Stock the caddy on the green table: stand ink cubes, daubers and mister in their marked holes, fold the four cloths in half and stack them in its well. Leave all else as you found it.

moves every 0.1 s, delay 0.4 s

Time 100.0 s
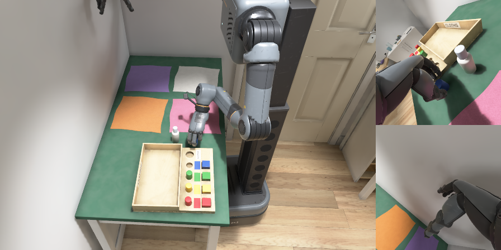C546 R434630536499600499400499491096t517487622i529606623m506607625r482607621e498613613 L513750469499600500529500596039t517481624i526425624m506426625r487460567e563679418

Lt501494498m500501498r500500497
Li500502499m500504499
Li500502500r500500497
Lt500496499r500500497
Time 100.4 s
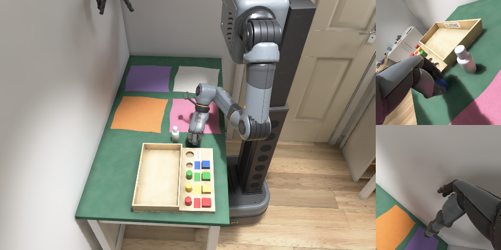C546 R434630536499600499400499491096t517487622i529606623m506607625r482607621e498613613 L513750469500600500529500596021t517472624i525435625m506434625r487460567e563679418

Lt499498499i500501500m500502499r500500497
hold
Lr500499498
L500499500t500497500m500502500r500499499
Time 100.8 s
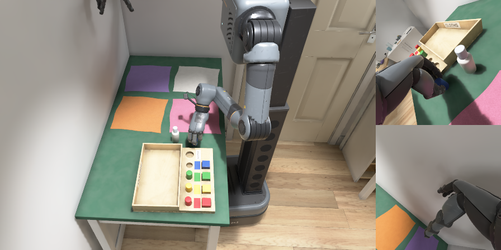C546 R434630536499600499400499491096t517487622i529606623m506607625r482607621e498613613 L513750469499600500529500596020t517471623i525435624m506435624r487460564e563679418

L500495500
L500490500
L500483500
L500479499
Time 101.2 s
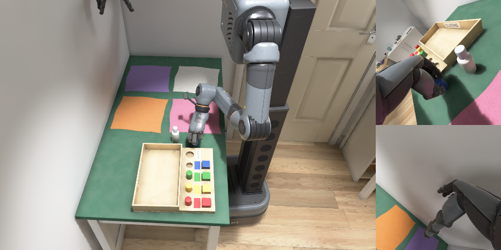C546 R434630536499600499400499491096t517487622i529606623m506607625r482607621e498613613 L513750469499600500529500596020t516471623i525435624m506435624r487459560e563679418

L498478490
L495481479
L494489470e502484476
L493496464e502480473
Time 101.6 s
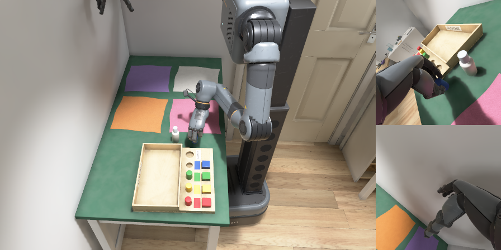C546 R434630536499600499400499491096t517487622i529606623m506607625r482607621e498613613 L513744469499600500529500596020t516471624i525435624m506434625r487459560e563678417

L492500461e504479474
L492500461e505478476
L493500463e505478478
L494500466
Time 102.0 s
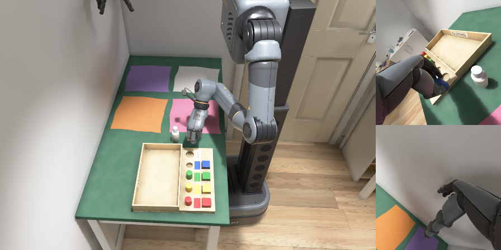C546 R434630536499600499400499491096t517487622i529606623m506607625r482607621e498613613 L511738459499600500529500596020t516471624i525435624m506434625r487459560e565674410

L495504472
L496508480
L499511489
L500511496
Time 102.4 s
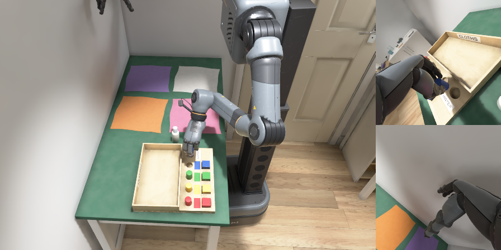C546 R434630536499600499400499491096t517487622i529606623m506607625r482607621e498613613 L508738442500600500529500596020t516471624i525435624m506434625r487459560e566664399

L500507499t501496499i500501500m500503499
L500502500
hold
hold
